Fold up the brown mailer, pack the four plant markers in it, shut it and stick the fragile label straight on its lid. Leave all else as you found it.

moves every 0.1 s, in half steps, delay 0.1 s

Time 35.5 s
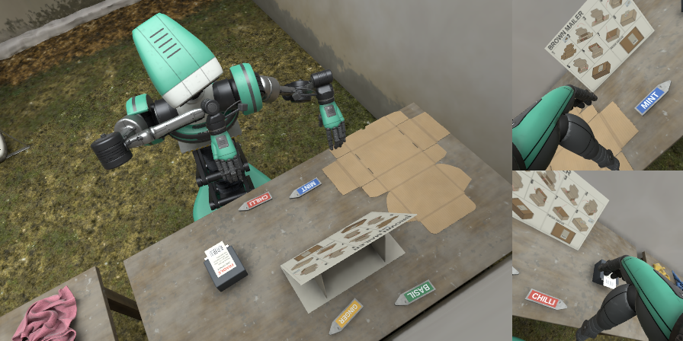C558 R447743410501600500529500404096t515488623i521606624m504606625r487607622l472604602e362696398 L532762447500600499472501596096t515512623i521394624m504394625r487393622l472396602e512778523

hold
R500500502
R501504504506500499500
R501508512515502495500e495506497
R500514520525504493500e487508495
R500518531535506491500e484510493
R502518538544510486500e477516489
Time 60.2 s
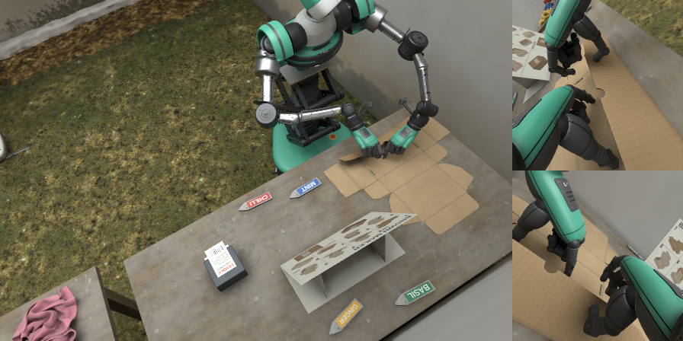C558 R580805452513597479552476418037t515512613i515583615m506543574r490540567l479539559e475767481 L608813460500600498583501556068t516509624i515397624m506456574r490460567l479461560e636757553

R472456539512502508500t501483506i500513506e486476491 Lt504493502
R465446530512504508500t508490501 Lt503494502
R458444521514506509500t505498500
R444456524519506512500t500502500
R431474533521504514500 Lt503495501
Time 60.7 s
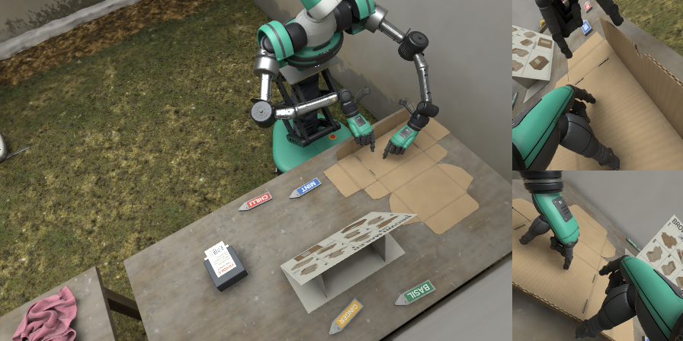C558 R571793461507599490550488415065t517492624i515600625m506543574r490540567l479539559e470761479 L608813460499600498583502556068t516510624i515398624m506456574r490460567l479461560e636757554

R423488541524504515500t498501500
R417498544526504515500 Lt503495501
R416500547526504515500e443480510 Lt503495501
R419504544524504515500e441478513
R426516536521504514500 Lt502496502
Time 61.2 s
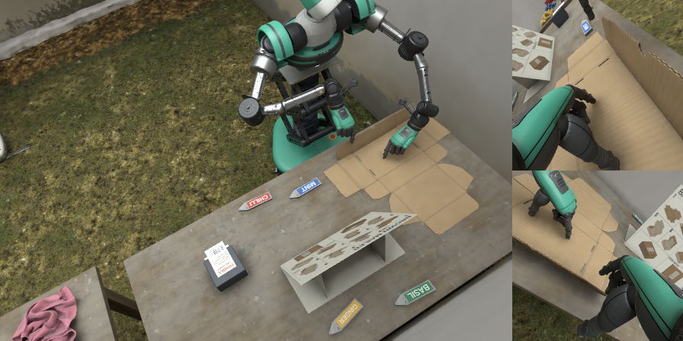C558 R551790473496599509547510412063t515494624i515600625m506543574r490540567l479539559e456757482 L608813460499600498583502556069t516511623i515398624m506456574r490460567l479461560e636757554

R440532523519502512500
R465554501
R490560484507500505500 Li505511503
R501542485 Lt502497501
R503516493
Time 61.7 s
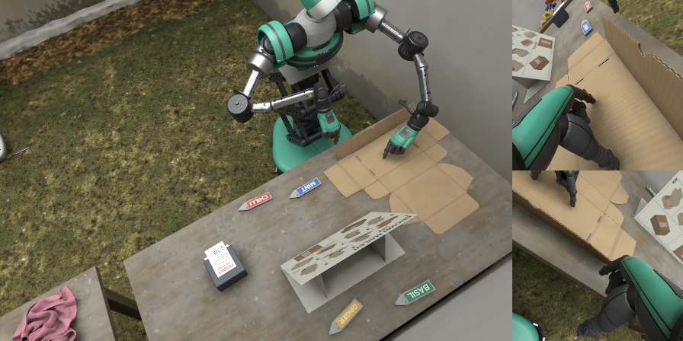C558 R540801477490597520545523414063t515494624i515600625m506543574r490540567l479539559e449758486 L608813460499600497583502556069t516511623i515398624m506456574r490460567l479461560e636757554

hold
hold
hold
Lt502498500
R503500495500500500500
hold
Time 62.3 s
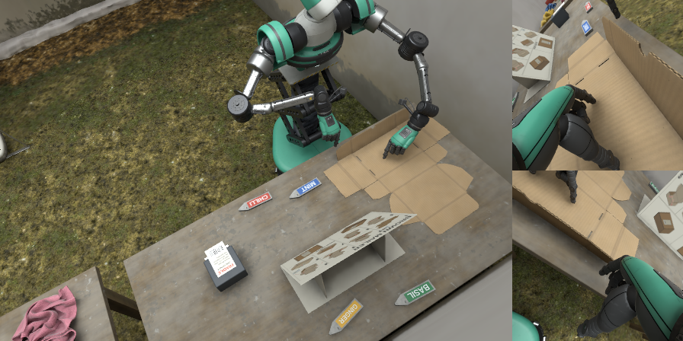C558 R540801476490597520545523414063t515494624i515600625m506543574r490540567l479539559e449758486 L608813460499600497583502556069t516512623i515398625m506456574r490460567l479461560e636757554

Lt502497501
Lt502495502
Lt502494502
Lt502495501
hold
Lt501496501
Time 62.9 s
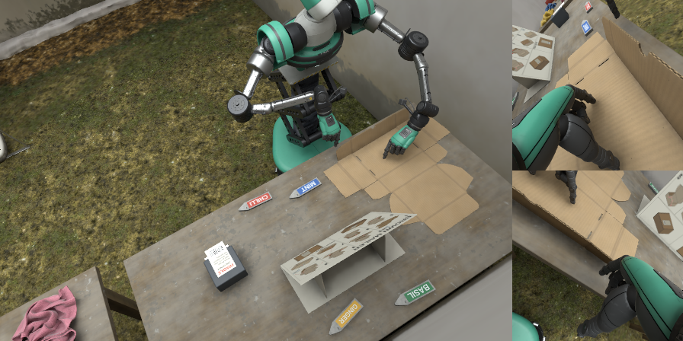C558 R540801476490597520545522413063t515494624i515600625m506543574r490540567l479539559e449758486 L608813460499600498583502556069t516511623i515398624m506456574r490460567l479461560e636757554

Lt501496501
hold
Lt501497500
hold
hold
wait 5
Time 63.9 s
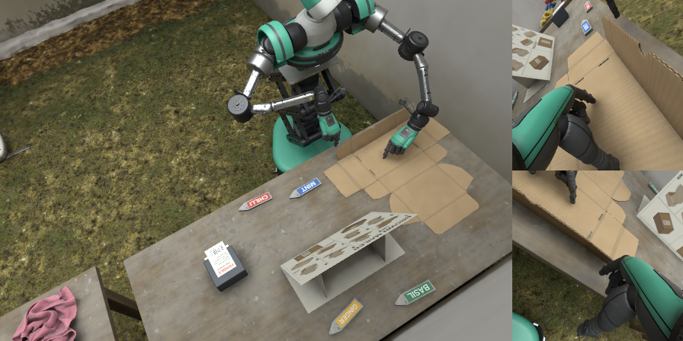C558 R540801476490597520545522413063t515494624i515600625m506543574r490540567l479539559e449758486 L608813460499600498583502556070t515512622i515397624m506456574r490460567l479461560e636757554

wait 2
R509506467493494497500t500506500i500495500
R518510439486490493500t500510499i500489498
R530506428481492488500t500512495i500489495
R539500434481496486500t500512488i500489488
R555502441481500488500t501512484i501489484
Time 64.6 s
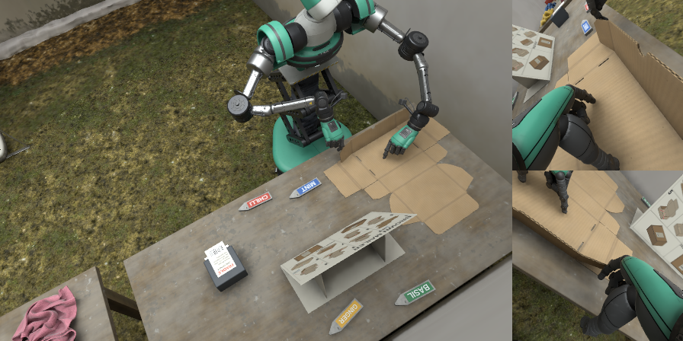C558 R545801464495600508550509414041t515508619i515584620m506543574r490540567l479539559e450759486 L608813460499600498583502556070t515512622i515397624m506456574r490460567l479461560e636757554

R565506449483500489500t501510487i502491488
R569508471t501512493i502491494e555516482
R567508490495500497500t501510498i501492499 Lt500496501
R565508509t501504500i501495500
R561510520i500497500
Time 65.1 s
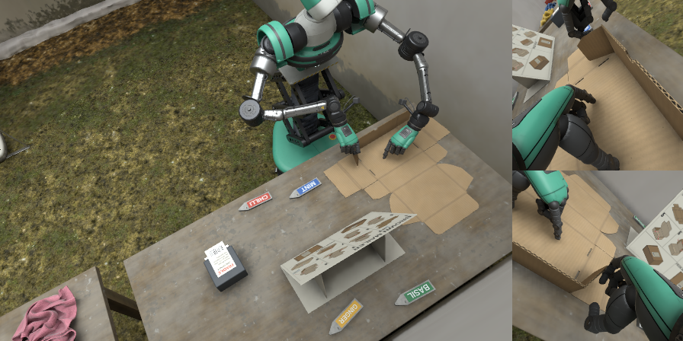C558 R561802458500600500550500413018t517524607i517570608m506543574r490540567l479539559e464763482 L608813460499600498583502556070t515512622i515398624m506456574r490460567l479461560e636757554

R554508525t500499500 Li505511503
R549508528t499501499
R543506528t499500499i500498499r500500499
R538504525t500504498i501495498m500500498r500500498l500500499
R530504518t501506498i501493497m501500497r500500497l501500497
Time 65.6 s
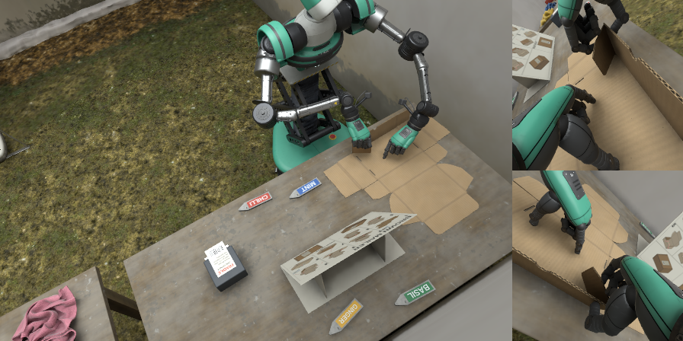C558 R573803465500600500550500413017t516523606i517568607m506543573r490540566l479539559e475767481 L608813460499600498583502556069t515511622i515397624m506456574r490460567l479461560e636757554

R525502513t501505499i501495499r500500497
R520502506t501504500i500497500m500500497r500500497l501501497 Lt500497500
R516502501t501500501i500500502m500500497r500500497
Rt501501500i500500501m500500497r500500497l500500498
R505504497i500499500r500501498l500501498
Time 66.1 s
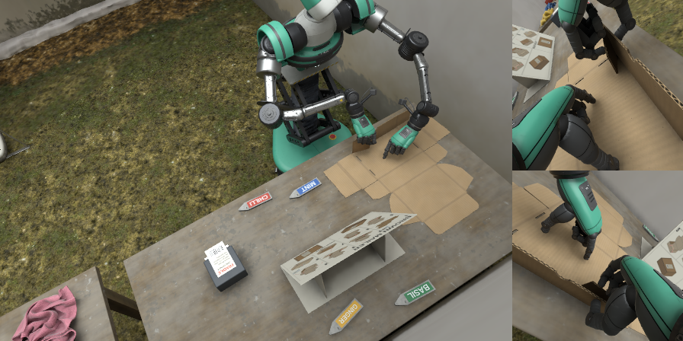C558 R577803467500600500550500414012t517527606i518564607m506543568r490540561l479540555e480768481 L608813460499600498583502556070t515511622i515397624m506456574r490460567l479461560e636757554

Rt500502500l500500499
R503506497
Rm500500501r500501501l500500501e502494498
Rt501500500m500500502r500500502l500500502
Ri500500501m500500503
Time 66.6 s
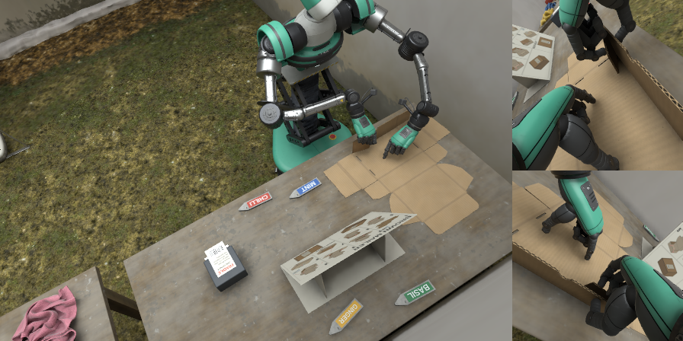C558 R577804467500600500550500414010t517528606i518563607m507543569r491541561l479540555e480767481 L608813460499600498583502556070t515511622i515397624m506456574r490460567l479461560e636757554

Rr499500502l500499502
Rt500499500m500500502
Rr500500502l500499502
R501504496m500500501
Rm500500501
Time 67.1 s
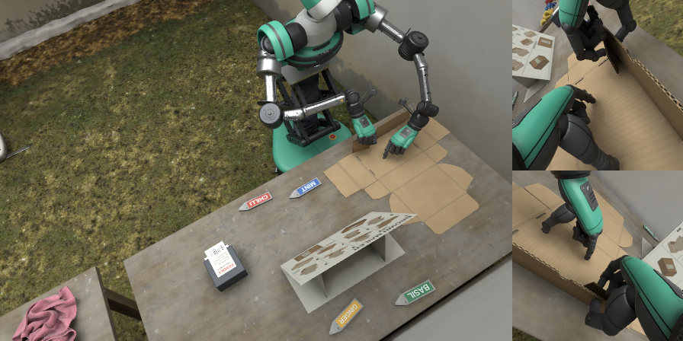C558 R577804467500600500550500414011t518527606i518563608m507543572r490541564l478539558e480767481 L608813460499600498583502556070t515511622i515397624m506456574r490460567l479461560e636757554

hold
Rr500500501
Rm500500501
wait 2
R500482492
R499460486
R493444475t500499500i500501500
R482448463t500498500i500502500
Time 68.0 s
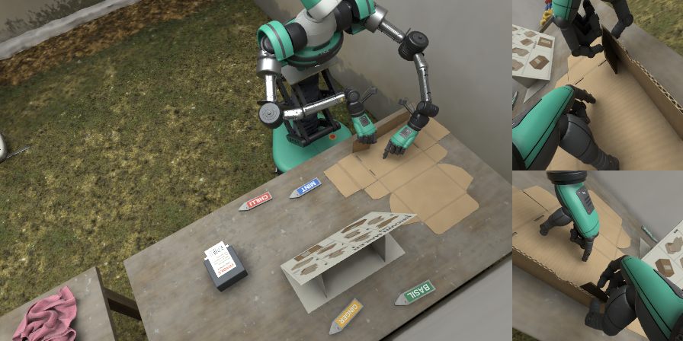C558 R577798466501600500550500414012t518527606i518563608m507543573r490541565l478539558e480765480 L608813460499600498583502556070t515511622i515397624m506456574r490460567l479461560e636757554

R463458434500494500500t499494501i499508500
R452474410500484500500t498491501i499511499m500500501r500500501l500500501
R467490395500468500500t499494500
R494502395500454498500l501500501e472478496
R513506399499448496500e497482495
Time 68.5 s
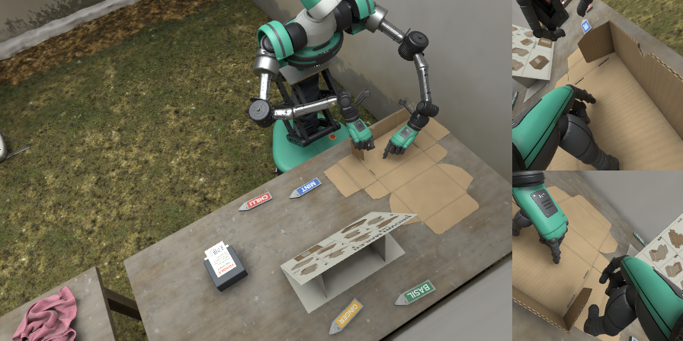C558 R568790447500600499563499422026t516518607i517574607m507543574r490541566l478539559e470759479 L608813460499600498583502556070t515512622i515397624m506456574r490460567l479461560e636757554

R520508402499446496500e515488493
R522510401497446495500e533492493 Lt501497501
R521518399497448495500
R523532397491454494500
R525556396486464493500
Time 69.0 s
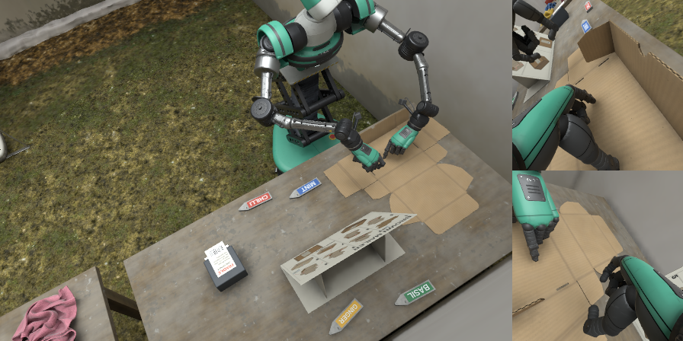C558 R572792423504600498591496459026t517518607i517575607m507543574r490541566l479539559e480757477 L608813460499600498583502556070t515512622i515398625m506456574r490460567l479461560e636757554

R524580403480478492500
R523592417478492492500
R519594447483500496500
R515584472489500496500 Li505511503
R510566490494500499500
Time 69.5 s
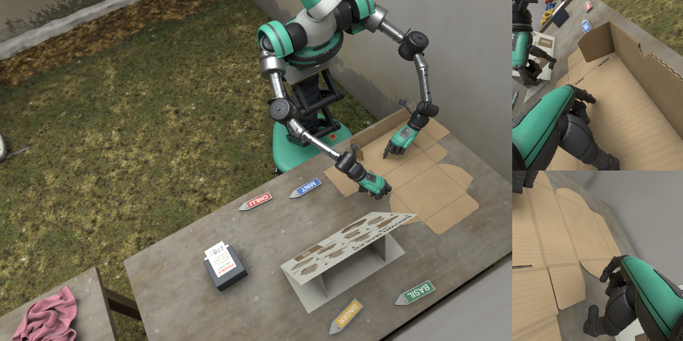C558 R576811403510598485595486472026t517518607i517575607m507543574r490541566l479539559e496761479 L608813460499600498583502556070t516511622i515398625m506456574r490460567l479461560e636757554

R507546496
R506524499
Lt501497500
hold
hold
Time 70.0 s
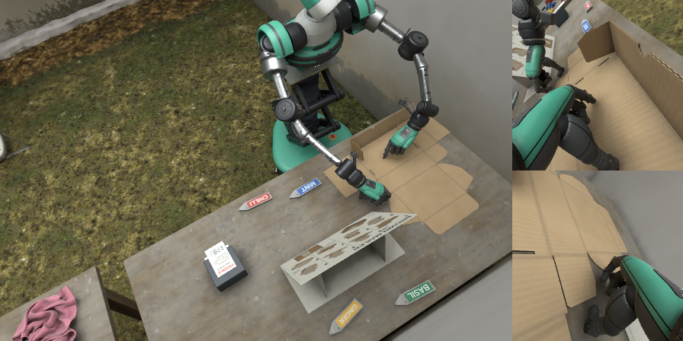C558 R577818403510598482595485472026t516518606i517575607m507543574r490541566l479539559e499762480 L608813460499600498583502556070t515511622i515397625m506456574r490460567l479461560e636757554

hold
Lt502497501
hold
R504512499
R509514504
R519516510
R521516512
R521516510
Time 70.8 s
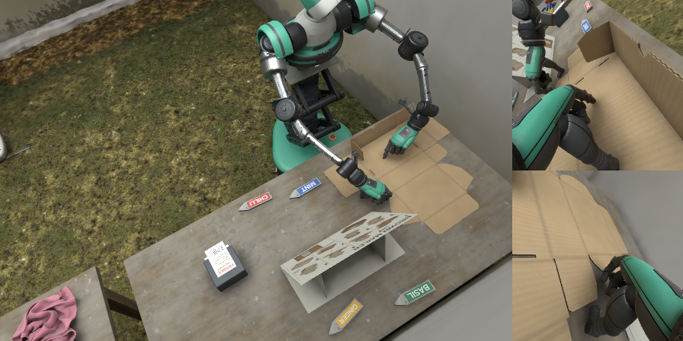C558 R579818404510598482595485472026t515519606i517575607m507543574r490541566l479539559e499763480 L608813460499600498583502556070t515511622i515397625m506456574r490460567l479461560e636757554

R516514509
R516512509t503500500
R516512507t505501500
Rt506501500 Lt503497501
Rt507501500
Rt508502500
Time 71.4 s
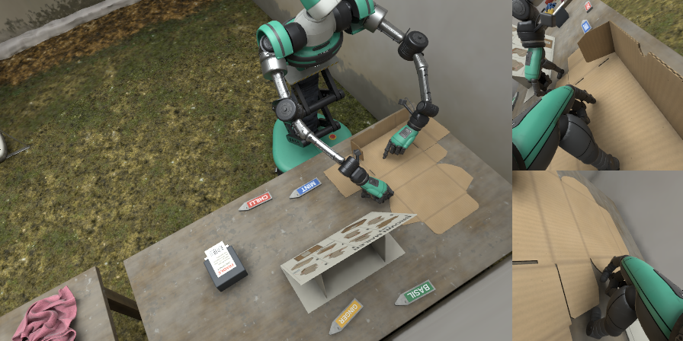C558 R580818404509598482595486473027t513517607i517575607m507543574r490541566l479539559e499763481 L608813460499600497583502556070t516512622i515398625m506456574r490460567l479461560e636757554

hold
Rt509502500
Rt509503499
R516510509t510503499
R519506510t510503499 Lt503497500
R519500510t511503499
R519490510
R521480510 Lt502496501
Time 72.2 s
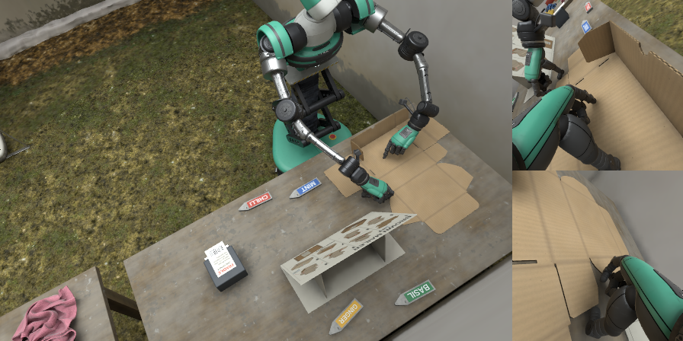C558 R580817404509598482595486473027t514517607i517575607m507543574r490541566l479539559e499763480 L608813460499600498583502556070t517512622i516398625m506456574r490460567l479461560e636757554

R523472513t512504498
R524470515
R526472515t511504497e494488493 Lt499496501i503510502
R528476516
R523484513506500499500t511504498 Lt498495501
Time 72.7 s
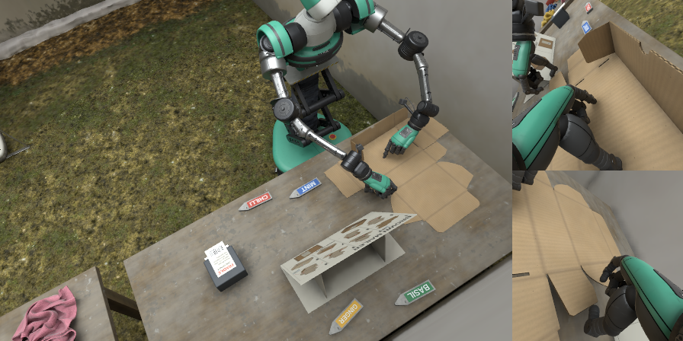C558 R582808406510598482595485473025t517519606i517575607m507543574r490541566l479539559e497760479 L608813460498600497583503556070t519513622i516399625m506456574r490460567l479461560e636757554

R498500500518494496500 Li503509502
R475520489527490492500t509501500 Li503509502
R470540484519490484500t505499500 Lt498495500
R476550485506496480500t494497502 Lt497496500
R487554495501500484500t491497501 L499542506i502511503
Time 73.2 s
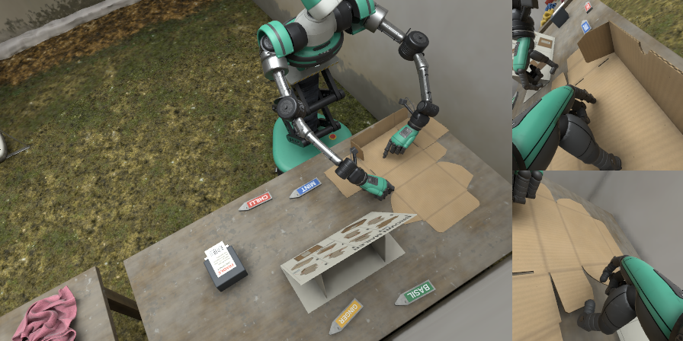C558 R578812405521598495595479477024t524521605i517575607m507543574r490541566l479539559e501760480 L608813461499600498583502556070t519512622i516398625m506456574r490460567l479461560e636757554

R498542498500500490500t492498501
R502526500499500496500 Lt497496501
Lt497496501
Lt496496501
hold
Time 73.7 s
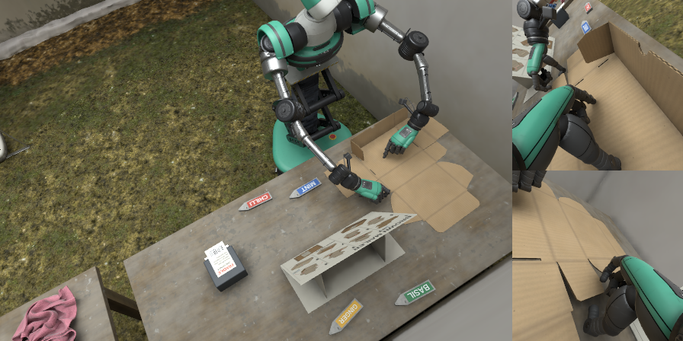C558 R577817406525597493594474477025t517519606i517575607m507543574r490541566l479539559e499763481 L608813461499600498583503556070t518512622i515399625m506456574r490460567l479461560e636757554

hold
hold
Rt499499501 Lt496495500
Lt495495500i503509502
hold
hold
Rt499499500 Lt495495501
hold
Lt494495501
Rt499499500
hold
Li503510502
Lt493495500
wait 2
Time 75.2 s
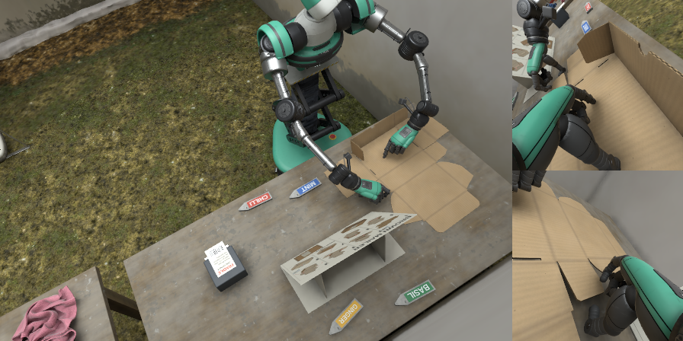C558 R577817406525597493594475477026t516519606i517575607m507543574r490541566l479539559e499763481 L608813461499600498583502556069t516512622i515399625m506456574r490460567l479461560e636757554

hold
Rt500498500 Li504510503
Lt494495501
Rt501498500 Lt493495501
Rt502499500
hold
Lt493495500
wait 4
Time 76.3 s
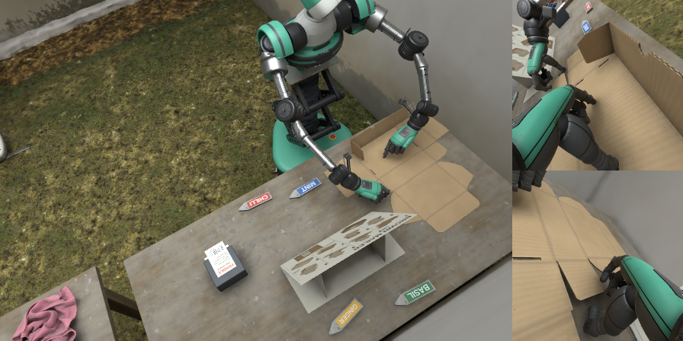C558 R577817406525597493594475477026t517518606i517575607m507543574r490541566l479539559e499763481 L608813461499600498583502556069t515511622i515399625m506456574r490460567l479461560e636757554

hold
Li504509502
Rt502499500
Lt495496500
hold
Rt502499500 Lt495496501
hold
Rt502499500
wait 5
Lt496496500
Rt502500500
hold
hold
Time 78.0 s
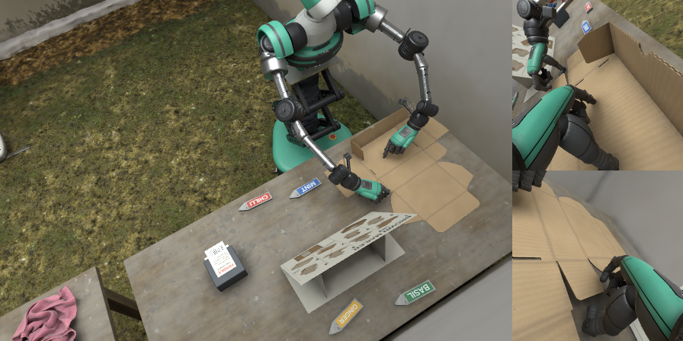C558 R577817406525597493594475477026t519518606i517575607m507543574r490541566l479539559e499763481 L608813461499600498583502556068t515511622i515399625m506456574r490460567l479461560e636757554

Rt501500500
hold
Rt500499500
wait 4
R517508504502498498500t499500500
R531506512502496498500
R536504515500496500500
R529500510
